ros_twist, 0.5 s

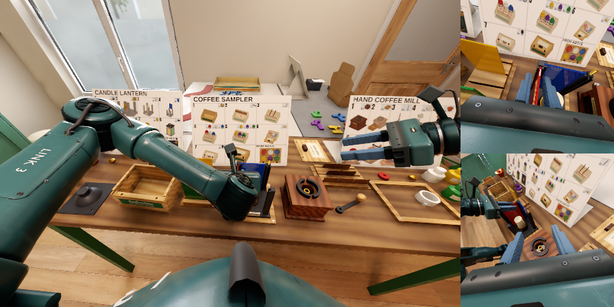R 430 -263 259, 40 74 -55, 88 -47 0, 55. L 443 7 133, 82 1 -58, 0 -100 -1, 22. Base. Camera 114 6 498, 76 5 -65, 7 -100 0

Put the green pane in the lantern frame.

right_twist: {linear: {x: 0.000, y: 0.000, z: 0.000}, angular: {x: 0.00, y: 0.00, z: 0.00}}
right_gripper: {position: 0.055}
left_twist: {linear: {x: -0.001, y: 0.008, z: 0.094}, angular: {x: 0.00, y: 0.01, z: -0.09}}
left_gripper: {position: 0.022}
cmd_vel: {linear: {x: 0.000, y: 0.000}, angular: {z: 0.000}}
